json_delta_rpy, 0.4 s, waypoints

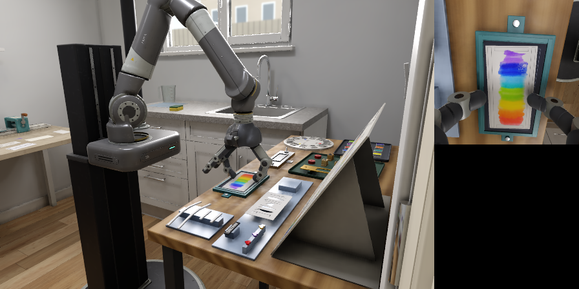R 457 93 29, 2 -1 -100, -100 -1 -2, 59, tips 0 -42 166, 30 125 157, 0 40 169, -30 125 157. Camera 864 -718 379, -51 82 -26, 85 52 -2

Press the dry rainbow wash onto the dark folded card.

{"arm": {"position": {"x": -0.4, "y": 0.1, "z": 6.2}, "grip": 0.38, "thumb": {"thumb_x": 0.0, "thumb_y": 0.1, "thumb_z": -0.5}, "index": {"index_x": 0.0, "index_y": 0.1, "index_z": 0.4}, "middle": {"middle_x": 0.0, "middle_y": -1.0, "middle_z": -0.9}, "ring": {"ring_x": 0.0, "ring_y": 0.1, "ring_z": 0.4}}}
